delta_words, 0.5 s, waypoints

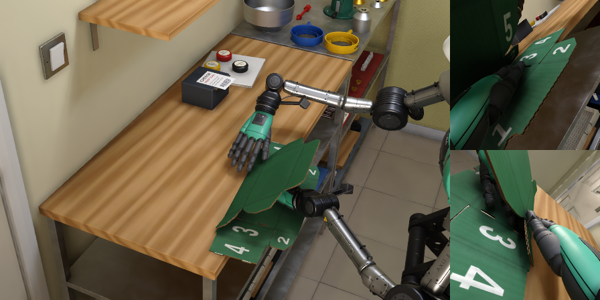R 111 1035 1362, -7 98 -18, -42 -19 -89, 26, tips 55 106 72, 26 141 100, 4 153 102, -18 145 97, -40 121 87. L 174 1073 1223, -16 92 36, 49 39 -78, 29, tips 56 -104 74, 27 -143 97, 4 -154 101, -18 -145 97, -40 -124 85. Base. Camera 1863, 1 59 81, 100 -2 0

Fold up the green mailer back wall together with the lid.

R left 37 up 27 away 7 tipnear 6 cw 3 tipleft 2 open 5t506495505i500502497m500500500r500499500l499502497 L right 3 down 16 near 4 tipnear 3 tipright 3 close 15t499501500i499504505m500513512r502512511l501502501 B500500500
